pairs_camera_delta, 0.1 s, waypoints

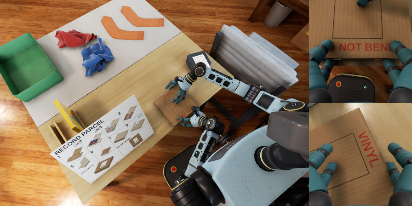R 106 -51 1046, -62 58 54, -31 -80 51, 87, tips 19 -52 131, 19 52 131, -19 54 131, -19 -52 131. L 192 72 1011, -41 -17 90, 78 -57 25, 90, tips 18 55 131, 19 -51 132, -19 -55 131, -19 50 132. Base. Camera 1789, 1 -39 -92

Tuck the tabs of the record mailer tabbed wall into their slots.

R: position x=+3 y=+5 z=+0 rotation rx=-0.5 ry=+0.7 rz=+0.5 grip=+1 thumb thumb_x=+0 thumb_y=+0 thumb_z=+0 index index_x=+0 index_y=+0 index_z=+0 middle middle_x=+0 middle_y=-45 middle_z=-4 ring ring_x=+0 ring_y=+4 ring_z=+1 | L: position x=-6 y=-7 z=+5 rotation rx=+0.9 ry=-1.4 rz=-1.8 grip=-1 thumb thumb_x=+0 thumb_y=-1 thumb_z=+1 index index_x=+0 index_y=+0 index_z=+0 middle middle_x=+0 middle_y=+3 middle_z=+0 ring ring_x=+0 ring_y=+2 ring_z=+1 | base forward=+2 left=-4 turn_left=+0.0
